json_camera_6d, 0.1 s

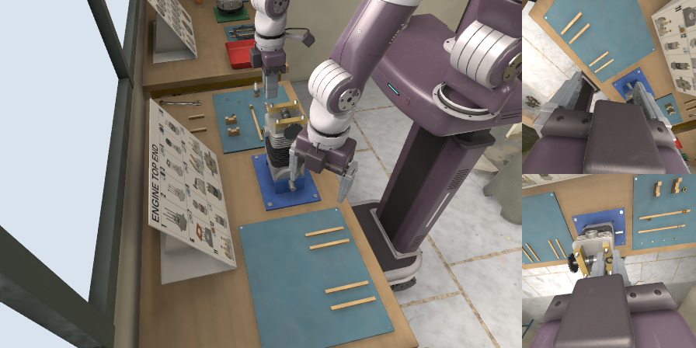R 24 -214 838, 2 66 75, -25 -73 64, 15. L 115 18 654, 2 66 75, -83 -41 38, 94. Base. Camera 787, -2 -66 -75
{"right": {"position": [0.024, -0.214, 0.838], "rotation": [-0.968, 0.201, -0.151, -0.251, -0.725, 0.641], "gripper": 0.015}, "left": {"position": [0.115, 0.018, 0.654], "rotation": [-0.558, 0.629, -0.542, -0.830, -0.408, 0.381], "gripper": 0.094}, "base": [0.000, 0.000, 0.000]}

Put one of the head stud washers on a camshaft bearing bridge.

{"right": {"position": [0.023, -0.201, 0.843], "rotation": [-0.974, 0.183, -0.133, -0.225, -0.731, 0.644], "gripper": 0.013}, "left": {"position": [0.115, 0.018, 0.654], "rotation": [-0.558, 0.629, -0.542, -0.830, -0.408, 0.381], "gripper": 0.094}, "base": [0.000, 0.000, 0.000]}
